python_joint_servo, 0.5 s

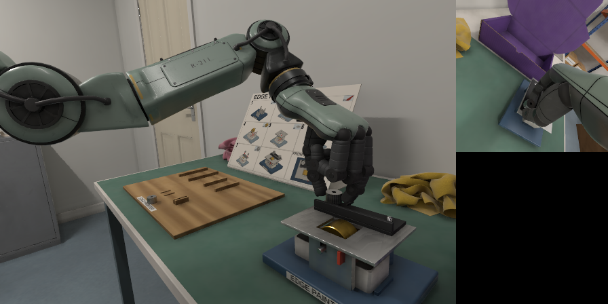R joints 25 50 58 -36 -96 65, 685 -406 102, -2 1 -100, -15 -99 0, 13, tips 21 34 149, 21 79 150, 8 54 84, -14 50 74. Torso joints 576. Camera 310 -566 251, 68 70 -20, 71 -70 -7
arm.servo_j([0.436, 0.875, 1.020, -0.621, -1.682, 1.139])
arm.gripper.move(0.013)
arm.move_thumb(0.021, 0.034, 0.149)
arm.move_index(0.021, 0.079, 0.150)
arm.move_middle(0.008, 0.054, 0.084)
arm.move_ring(-0.014, 0.050, 0.074)
torso.move(0.576)

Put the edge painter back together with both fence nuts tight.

arm.gripper.move(0.000)
arm.move_thumb(0.007, 0.048, 0.148)
arm.move_index(0.035, 0.066, 0.148)
arm.move_middle(0.008, 0.053, 0.084)
